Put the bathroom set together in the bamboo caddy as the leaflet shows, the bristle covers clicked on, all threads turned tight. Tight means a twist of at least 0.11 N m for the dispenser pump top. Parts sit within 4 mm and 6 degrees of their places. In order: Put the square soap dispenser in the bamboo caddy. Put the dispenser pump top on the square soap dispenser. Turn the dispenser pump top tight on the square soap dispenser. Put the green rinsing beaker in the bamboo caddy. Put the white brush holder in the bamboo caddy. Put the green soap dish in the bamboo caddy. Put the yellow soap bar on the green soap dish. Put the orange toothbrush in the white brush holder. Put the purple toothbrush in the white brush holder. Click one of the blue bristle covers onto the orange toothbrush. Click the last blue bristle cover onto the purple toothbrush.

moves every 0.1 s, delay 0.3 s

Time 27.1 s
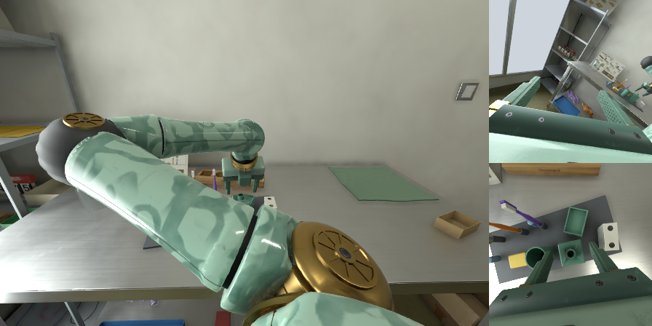C523 R496581384493591542599500515070e449520311 L407563156446512584579473555110e494599110 E425523

R501517500
R501510499
R500504499
hold
R500500500
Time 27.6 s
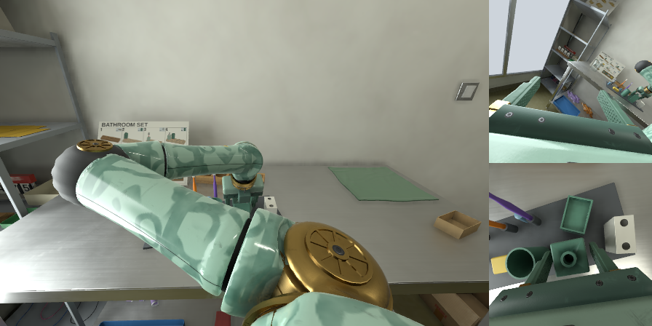C523 R496593384493591542599501516070e447529314 L407563156446512584579473555110e494599110 E425523

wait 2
R500500500500500500460
R500500500500500500460
R500500500500500500460
R501499500500500500490
R501494500500500500490
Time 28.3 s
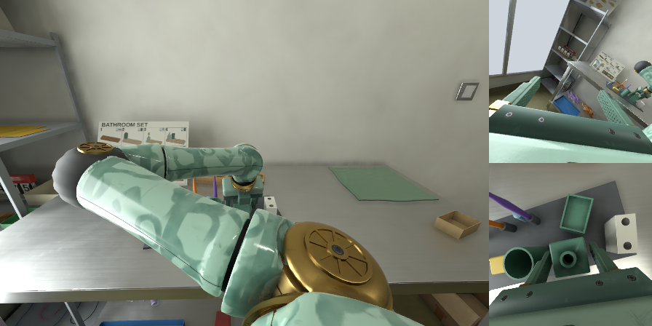C523 R496594384493591542599501516063e447530314 L407563156446512584579473555110e494599110 E425523

R500485500500500500490
R499473501
R499461503e506472494
R498461511500502500500
R495471524501505500500
